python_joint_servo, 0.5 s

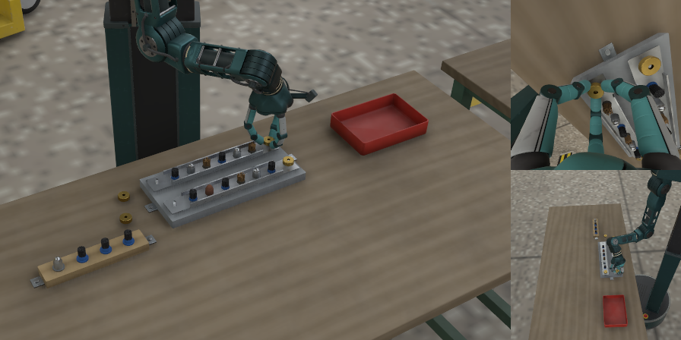R joints -51 -1 103 41 -103 92, 203 268 45, 0 1 -100, 85 -53 0, 19, tips 0 -18 152, 16 9 152, -16 9 152. Torso joints 813. Base. Camera 1784 60 1229, -77 9 -63, 8 100 4
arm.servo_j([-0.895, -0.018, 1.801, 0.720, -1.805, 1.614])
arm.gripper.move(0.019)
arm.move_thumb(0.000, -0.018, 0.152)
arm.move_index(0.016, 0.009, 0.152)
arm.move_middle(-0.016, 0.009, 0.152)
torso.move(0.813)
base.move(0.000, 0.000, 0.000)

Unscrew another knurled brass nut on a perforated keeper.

arm.servo_j([-0.963, -0.167, 1.950, 0.502, -1.294, 2.318])
arm.gripper.move(0.027)
arm.move_thumb(0.000, -0.022, 0.151)
arm.move_index(0.019, 0.011, 0.152)
arm.move_middle(-0.019, 0.011, 0.152)
